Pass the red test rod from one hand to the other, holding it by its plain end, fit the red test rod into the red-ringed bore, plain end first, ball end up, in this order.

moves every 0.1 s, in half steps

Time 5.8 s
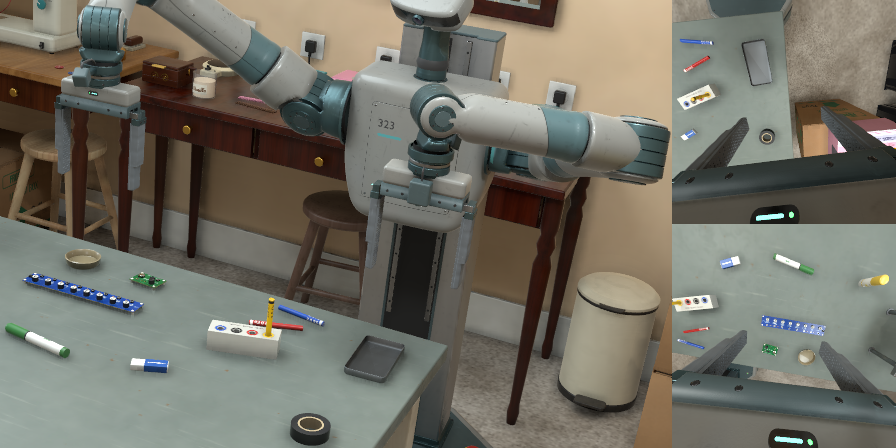C522 R408674702500600500406500533128e411596787 L544677641500600500594500467128e626622661

R502498502500500500460 L502498502500500500460
R505498503500502498460 L499500506500494500460
R509500507499506494460 L494504513500488500460
R518502514499514490460 L482512527500476500460
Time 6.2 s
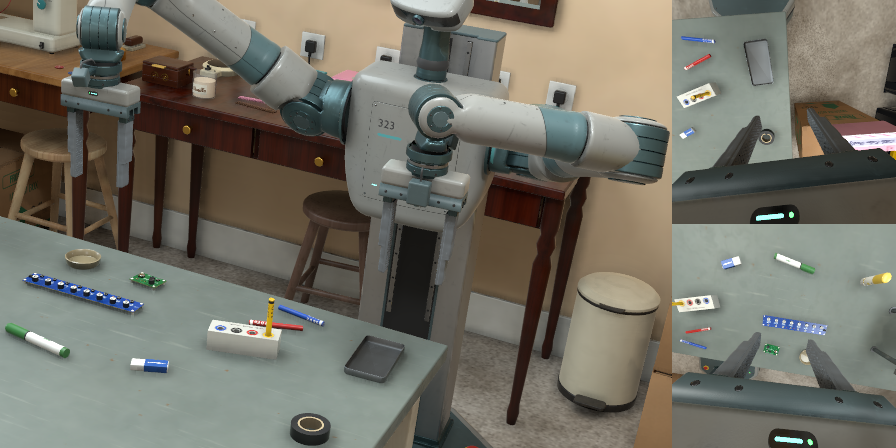C522 R409674702502600500406502535067e411596787 L543678642500600500596500471068e626622661

R525504521498520484461 L470520543500464500460
R532506526497524480500 L459526554500456500482
R536508527497526478500 L454532563500452500500
R538510529497526478500 L453534565500450500500
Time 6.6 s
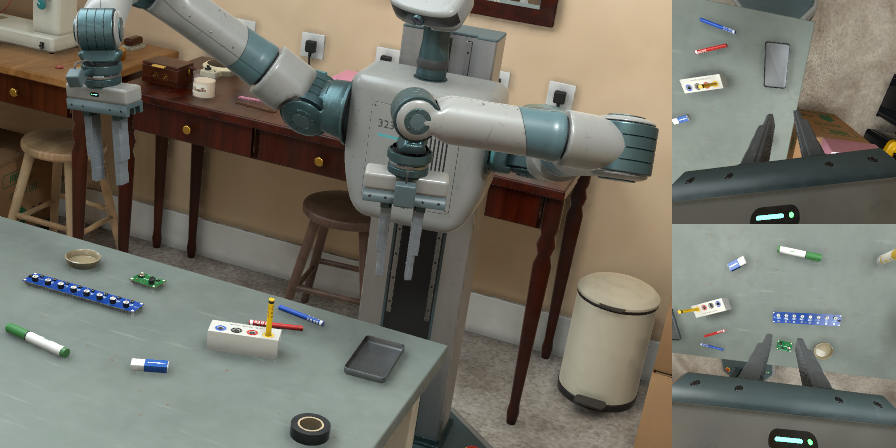C522 R414675706513599497413512547042e409599792 L537682651501600500600499495034e621621661

R540510527497526478500 L453536565500450502500
R540508529497526478500 L453536565500450502500e456494500
R540508529497528478500 L453536565500450502500
R540508529497528478500 L453538565500450500500
